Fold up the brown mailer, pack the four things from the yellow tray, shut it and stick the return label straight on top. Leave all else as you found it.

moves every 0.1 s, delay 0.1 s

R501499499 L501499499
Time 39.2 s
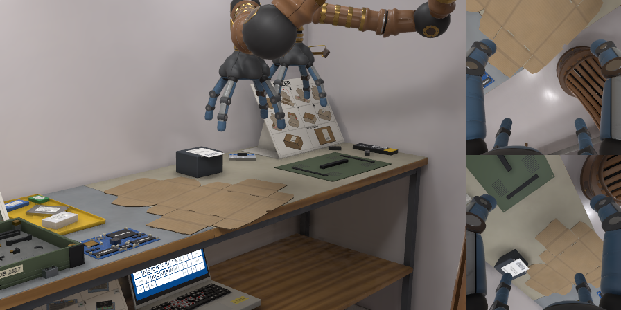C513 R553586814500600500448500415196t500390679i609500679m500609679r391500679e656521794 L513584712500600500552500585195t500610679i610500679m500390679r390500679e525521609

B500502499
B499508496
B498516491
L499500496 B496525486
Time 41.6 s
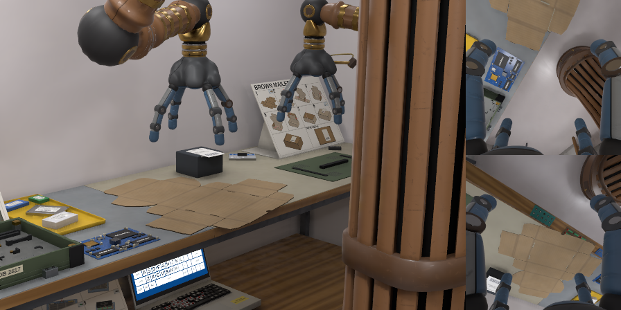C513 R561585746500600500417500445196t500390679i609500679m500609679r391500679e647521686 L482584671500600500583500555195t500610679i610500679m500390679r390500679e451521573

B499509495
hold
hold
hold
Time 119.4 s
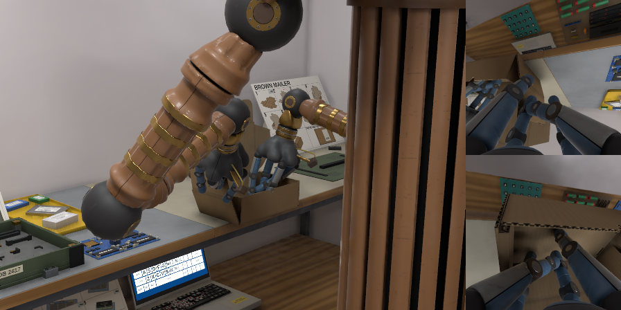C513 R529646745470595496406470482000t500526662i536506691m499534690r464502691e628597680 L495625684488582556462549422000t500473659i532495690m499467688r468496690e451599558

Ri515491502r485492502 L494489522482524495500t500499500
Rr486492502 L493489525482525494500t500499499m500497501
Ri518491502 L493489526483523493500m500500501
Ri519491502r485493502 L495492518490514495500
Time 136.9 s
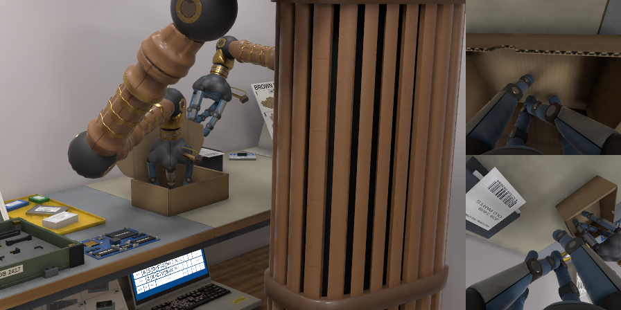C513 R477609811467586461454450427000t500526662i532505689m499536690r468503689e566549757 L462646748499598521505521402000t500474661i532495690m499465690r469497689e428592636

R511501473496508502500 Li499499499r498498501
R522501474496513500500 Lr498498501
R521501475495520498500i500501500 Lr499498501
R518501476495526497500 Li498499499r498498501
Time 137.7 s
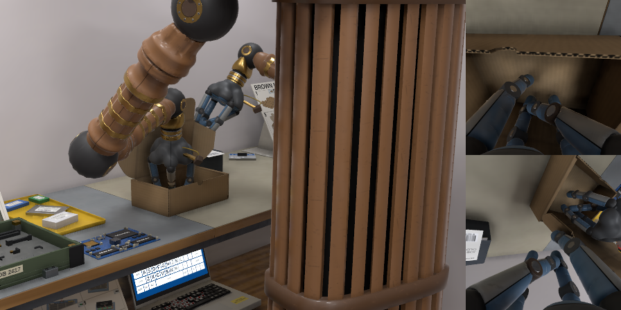C513 R485610791449582475424443468000t500526662i528504688m499536690r468503689e595582742 L462646748498598521505521402000t500474661i532495689m499465690r469497690e428591636

R501502479492530498500i506504502 Li497499499r496497500
R498502479492530499500i509504502 Lr497497500
R496503479492530499500 Li496499499
R494503479492527499500i508503502 Li495499499r499497500
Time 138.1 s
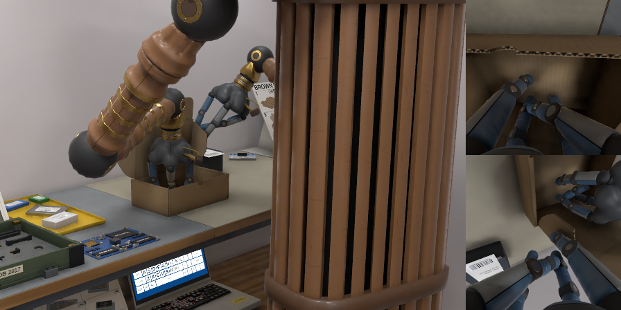C513 R486610782442581495419444518000t500526662i526505688m499536690r468503689e599599724 L462646748498598521505521402000t500474661i532495689m499465690r468497689e428591636

R495502487495516499500i511503502 Li495499499r501497500
Ri510502502m503496499 Lr501497500
Ri510502502 Li496499500
R497501498500499500500m505495499
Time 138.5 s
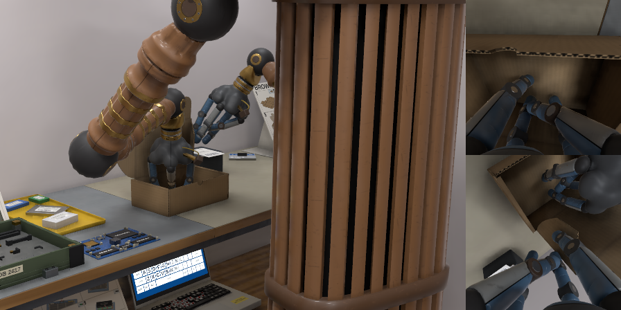C513 R485611778442582502425446538000t500526662i532506689m496535690r468503689e598602720 L462646748498598521505521402000t500474661i532495689m499465690r468497689e428591636

R497501498m506495499 Lr500497500
Ri506501501m507495499 Li498499500
Rm507494499 Li497499499r499496501
R500501501500496499500m508494499 Li499499499
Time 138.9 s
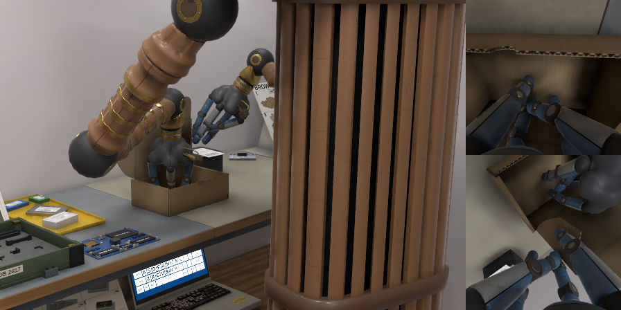C513 R485611778442582503425446539000t500526662i536506691m496534690r468503689e598602720 L462646748498598521505521402000t500474661i531495690m499465690r469497689e428591636

R509500512503487498500i504501500e508486519
R518500523506478498500i502501500m508494498 Li506500501r491496502
R528498527507477497500i499500500m504496498 Li506501501r494497501
R534496524507480496500i498500500m500498499 L501507499i508501501r493497501
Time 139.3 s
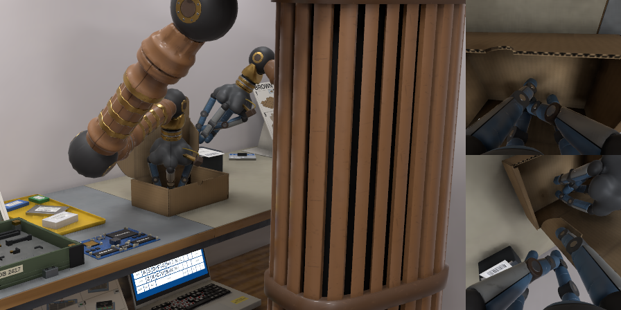C513 R489611783444583497419446522000t500526662i538507691m500534690r468503689e601597726 L461647748496598521505521402000t500474661i523494688m499465690r473496689e428591636

R542493518509486494500t500501499i494499499m499500500 L500490492i509501502r492497501
R545493506510492493500i494499499m499501500 L499472484i511502502
R534499477507496493500t500501499m500499500e520509485 L498461479i509501502r499501500e488495491
R519508452503499494500t500500499e511519473 L498461476501503499500r501503500e486493490
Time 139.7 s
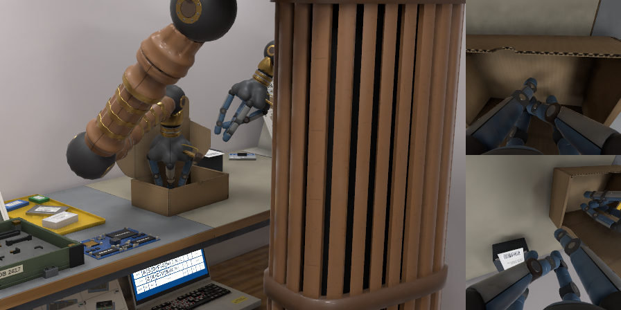C513 R506609792451587496413451497000t500526662i534506690m499535690r468503689e610593730 L461642745498598521505521402000t500474661i525495688m499465690r472493689e427592634

R506512447500500495500 L495466474503513500500r501503500
R495513451499500496500t500501499 L492471474504523501500r500502500
R484513456499500495500t500503498 L489476473506528502500r498500500
R474513461499500495500 L486479470506528502500r497500500e475490463
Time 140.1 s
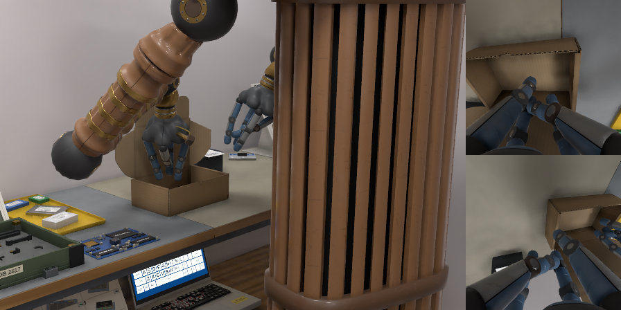C513 R511613772457590498410457495000t500525661i532506690m499535690r468503689e612602717 L460627735501597526488526404000t500474661i527495689m499465690r475496688e420590625

R464510465500500496500m501497500 L476481463505523502500r494500501e476490455
R458509468500500496500t500502499 L466483458504518501500r493500501e479490448
R456510474500500496500t500501500 L461485461503516501500r495500501
R457512483500500497500t500501499m500497499 L459486469503516501500
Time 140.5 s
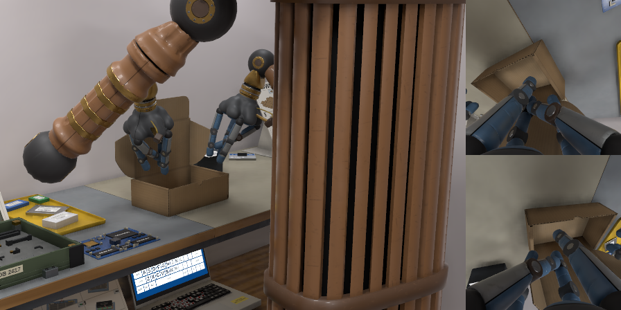C513 R497618756463593498407463495000t500526662i532506690m499536691r468503689e603604716 L450618720508594533456533417000t500474661i527495689m499465690r471496689e411586605

R460520493500500497500t500502498m500496499 L459488479502516500500
R463529501500500496500t500502497m500498499 L458489489502515499500
R467536507501500495500t500502498m500497499e476488515 L453492502501514497500
R472540511501500495500t500500499 L448493514501513496500
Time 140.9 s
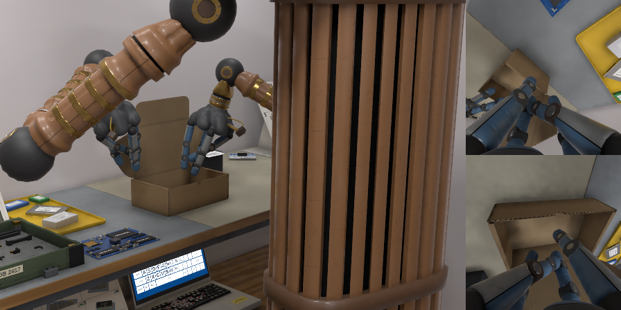C513 R479627752470595498405470495000t500527661i532506690m499536690r468503689e591601722 L432613711516592535438537431000t500474661i527495689m499465690r468496689e404580589

R481541511501500495500t500502498m501498500 L449494528501510496500
R489538507501500495500t500504496 L456495538502506496500e486478535
R496527504t500506494 L473496543503504496500e492484539
R501516502t500505495m500496499 L490496543505503495500e498491537
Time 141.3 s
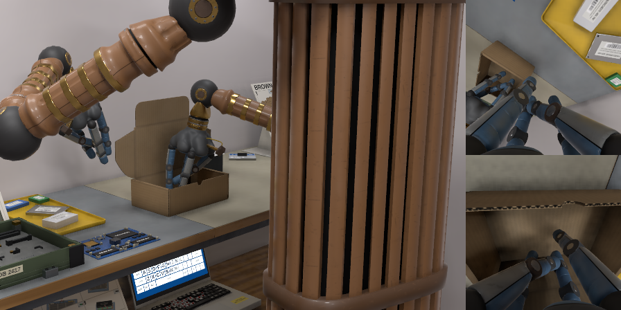C513 R469645756479598498402479494000t500527660i532506690m499536691r468503689e582597726 L410611722528590533431542442000t500474661i527495689m499465690r468496689e397570597

R503512500i502500500r500500501 L509498537507502494500
R501512500m500496499 L520500528508500494500
Rt500503496i501497500r498498501 L530501507505494495500
Ri499497500 L534501487502488496500
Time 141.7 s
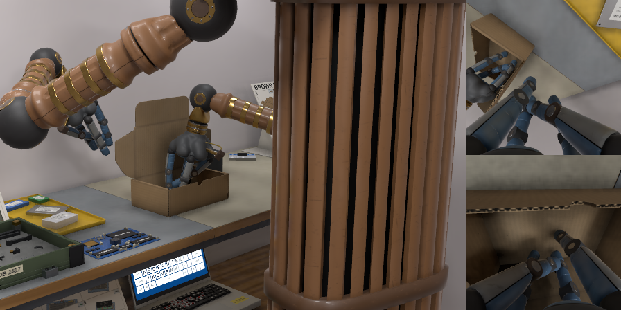C513 R469646756478598499403478494000t500528659i533507690m499536690r471505689e582597725 L412609738537584539433553448000t500474661i527495689m499465690r468496689e399570609

Rt500503497m500497499r496498501 L533501479500479496500
R501512499501501499500t500501500i498497500r495498501 L529500481498472495500i505499501e520529472
Rm500498499r495497501 L526500487497470494500
Rt500500499m500499500r495497500 L524501491497469494500i507498501
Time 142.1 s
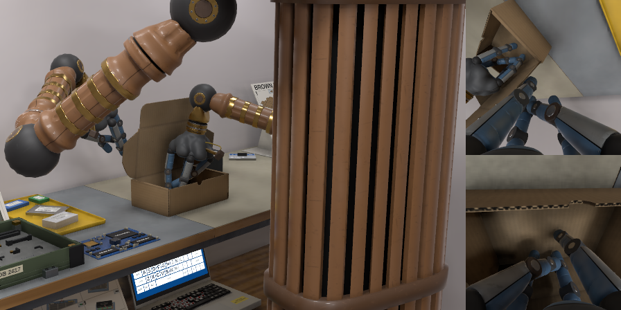C513 R469646756479598498402478495000t500528660i533507690m499536690r471505690e582597725 L424609731529582549455557432000t500474661i526496689m499465690r468496689e407583598

Rt500500499i500496500r494497500 L523502494497469494500i509498501
Rm500501500r494497500 L523502497498469494500
Rt500501499m500499500r493497500 L523502500498469493500i514497502
Rt500502499i500496499r492496500 L523502502499469492500i516496502
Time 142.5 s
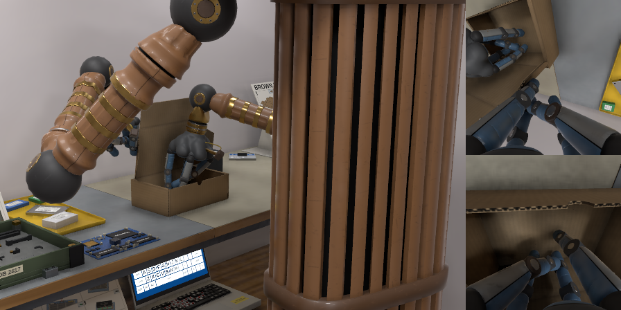C513 R469647756478598498403478495000t500527660i532506690m499536690r471504689e581597726 L433610729509581557503557418000t500474661i520497687m499465690r468496689e423598595

L523502505499469492500i517496502e532522517
R501512499t500502499i498496499m500497500 L522503507499471493500i517496501e528517520
Ri497496499r492496499 L514502506500482496500i517497501
Rt500501499i497496499m500495499r493496499 L507501503500494499500i513498501
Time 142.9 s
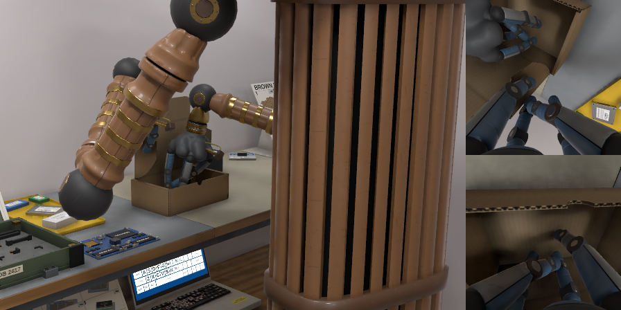C513 R469646756479598499402478495000t500528660i533506689m499537691r468504688e581597725 L440611730495582557541554426000t500474661i528494687m498465690r468496689e433605600

Rt500501499m500495499r494496500 Li511498501m504504499
Ri498496500r496496501 Li509499502
Rt500502498i497496500 Lm505505499
Ri496496500r497496502 Li506499502m505505499
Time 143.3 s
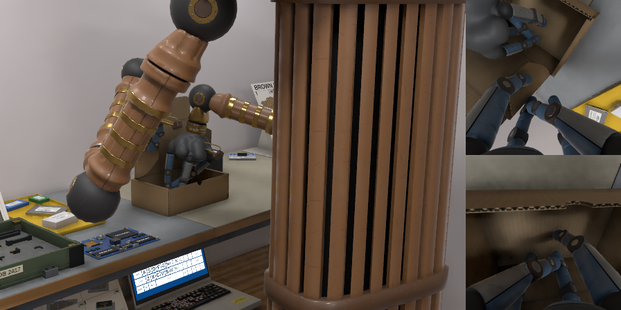C513 R469647756479598498402479495000t500528660i532505688m499537691r465504687e581597726 L441611730492582557546554429000t500474661i537494687m497465690r468496689e435606602

Ri497496500r498496502 Li504499502m505506499
Ri496496500r498496502 Li503499502
Rr498496502 Li502499502m506506499
Ri498496500r498496502 Lt500499499i501500501m506507499
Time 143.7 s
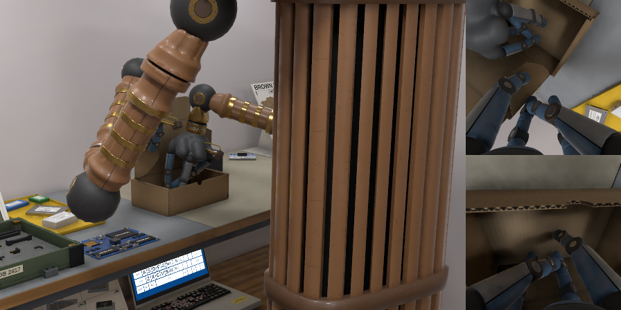C513 R469647756479598498402479495000t500528660i532505689m499537691r466504688e581597726 L441611730492582557546554429000t500474662i540494689m497466690r468496689e435606602

Rr498496502 Li501500501m507507499
Rt500501499r500496501 L502501501t500499499m507505499
Rr499496501 L495501493499509502500t500499499i501500501m508508497
Rm500497499r499496501 L485500482498519505500t500500499i500500501m508512496
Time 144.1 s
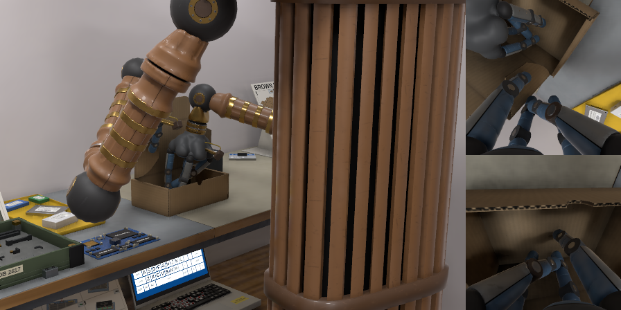C513 R469646756479598499402478495000t500528660i532505690m499537691r469504689e581597726 L441611730492582557546554429000t500476663i539494690m497465691r468496689e435606601

L478498471496523507500i497499500m505506497
R502511499r496496502 L476497464494522507500i495499499m501509496e470480471
R505498496500500501500i496495500r495496502 L479493454490516507500t500497497i494500499m500499498e469477473
R509480492500500503500m500499499 L483489443486510508500i495501499m499496500e471476476
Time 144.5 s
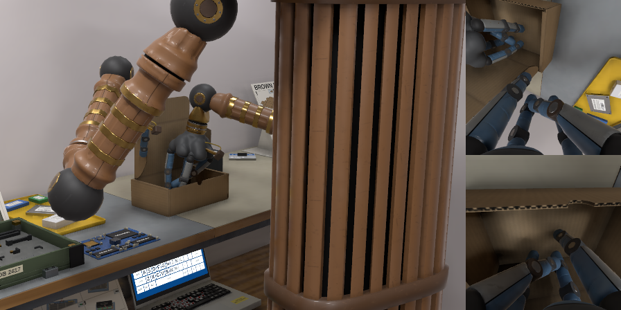C513 R469646756478598499403478495000t500528660i532505690m499536690r469504690e582598725 L432610716501585553515552416000t500477663i536494691m500470688r468496689e423598587

R516463490500500505500i499500500r497498501 L482486440483506507500m500498500e471473482
R523457488500500506500i502503500r502502499 L477485442480504503500t500499499m500501500e469469489
R531459487500500506500t500501499i504504500r502503499 L472487445478503500500t500498499m500502500e469468492
R537462487499500505500i502503500 L469489448479503499500m500502500e472469492
